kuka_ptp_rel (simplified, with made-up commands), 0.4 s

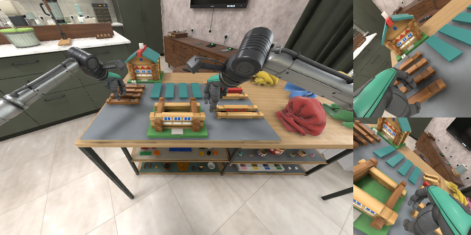R joints 97 48 -69 117 59 -91 63, 542 -122 123, 0 0 -100, 100 1 0, 32, tips 15 23 124, 23 70 125, 6 71 125, -10 40 65, -21 39 59. L joints 88 46 -61 78 59 -71 28, 696 274 65, -1 -1 -100, -100 0 1, 32, tips 14 -23 124, 24 -71 125, 7 -70 125, -10 -40 66, -22 -39 59. Torso joints 154. Base. Head 0 29. Camera 198 0 377, 73 0 -68, 0 -100 0

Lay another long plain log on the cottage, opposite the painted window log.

R: PTP_REL {A1 -3.41, A2 11.86, A3 1.51, A4 -2.53, A5 2.73, A6 8.91, A7 -10.80}
R: GRIP(32.4)
L: PTP_REL {A1 -0.12, A2 -0.03, A3 -0.04, A4 -0.09, A5 -0.02, A6 0.12, A7 -0.02}
